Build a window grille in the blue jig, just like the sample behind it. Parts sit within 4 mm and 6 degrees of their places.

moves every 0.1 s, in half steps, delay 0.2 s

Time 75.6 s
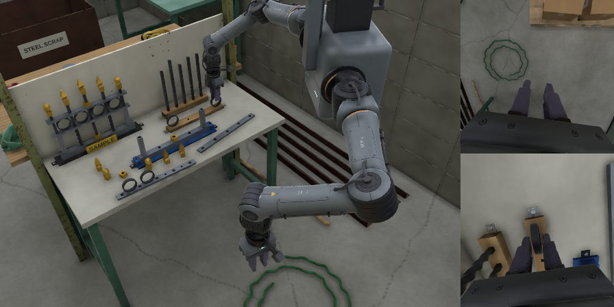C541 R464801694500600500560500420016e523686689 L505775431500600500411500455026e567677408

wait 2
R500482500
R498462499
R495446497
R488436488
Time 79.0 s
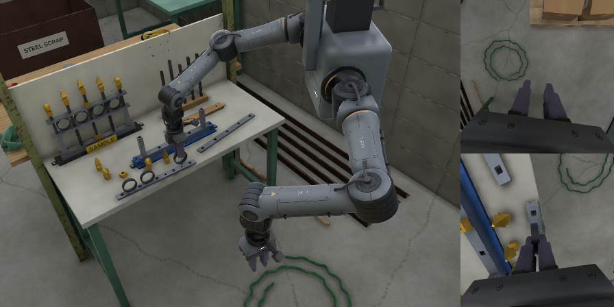C541 R429797585500600500556500417011e482692622 L505775431500600500411500455026e567677408

R500502500
R500508500
R500516500
R500518500
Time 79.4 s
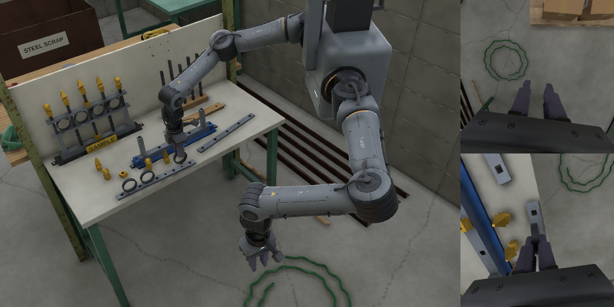C541 R429797585500600500556500417011e482692622 L505775431500600500411500455026e567677408

R500516500
R500516500
R500514500
R500508500
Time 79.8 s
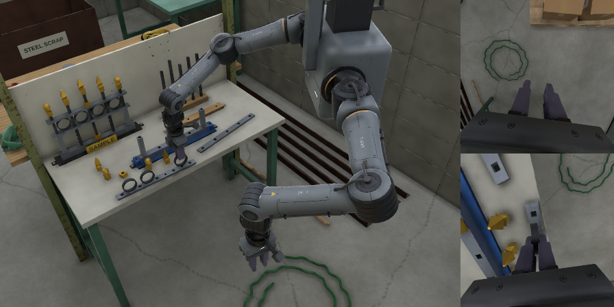C541 R429801585500600500556500417011e482695620 L505775431500600500411500455026e567677408

hold
hold
R500502500500500500515
hold
hold
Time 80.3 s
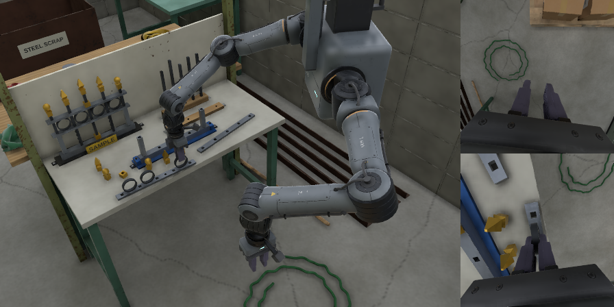C541 R429802585500600500556500417011e483696619 L505775431500600500411500455026e567677408

hold
hold
hold
hold
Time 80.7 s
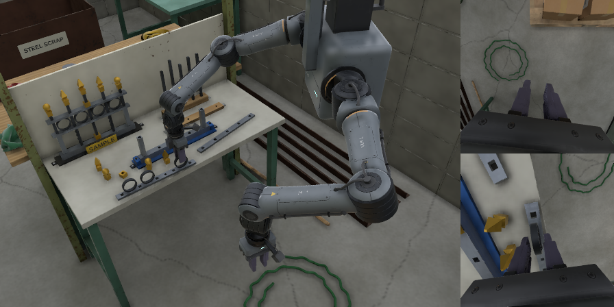C541 R429803585500600500556500417026e483696619 L505775431500600500411500455026e567677408

hold
hold
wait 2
R499472502
R499444509500500500503e492458533
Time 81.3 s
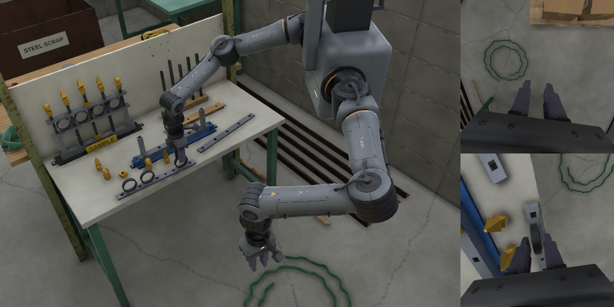C541 R429803585500600500556500417026e483696619 L505775431500600500411500455026e567677408

R493428531499500502500e493446554
R491426553499500502500
R490432574497500505500
R489446587494498506500
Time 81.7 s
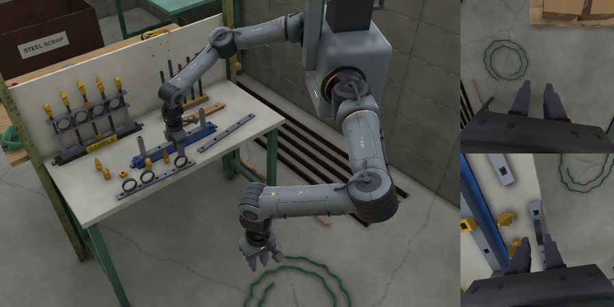C541 R428792587499600500556500417026e482688626 L504775431500600500411500455026e567676408

R489460594494498506500
R485468597495498509500e530474584
R484476598495498509500e531478575
R485486601493498507500e531486568
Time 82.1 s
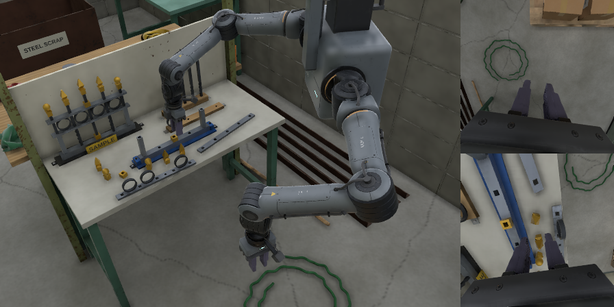C541 R426780606495600497556500417029e485680646 L505775431500600500411500455026e567677408

R482498602493498507500
R481508601495498509500
R477520599495498509500
R474530597495498509500
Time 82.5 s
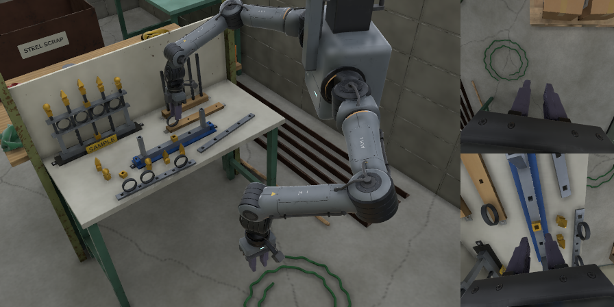C541 R423776628489599492558500418029e493677661 L505775431500600500411500455026e567677408

R474540589493498507500
R472548577493498507500
R476552551496500507500
R484546523497500505500
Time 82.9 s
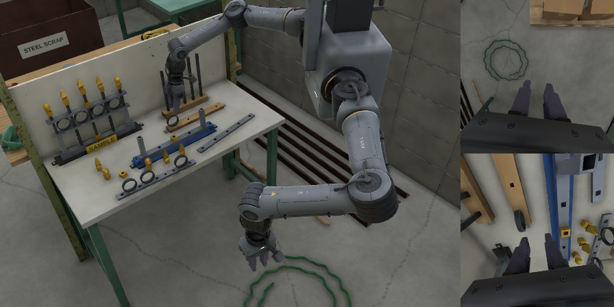C541 R418783650483598487559500419029e497682666 L505775431500600500411500455026e567677408

R491528506
hold
R498500499502500501500
hold
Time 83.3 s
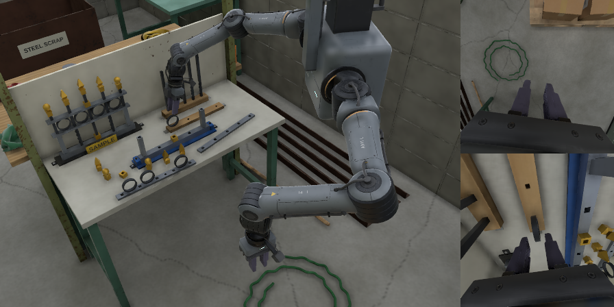C541 R414792657480597484560499420029e495689662 L505775431500600500411500455026e567677408

hold
R496522495
R491540492
R492542490
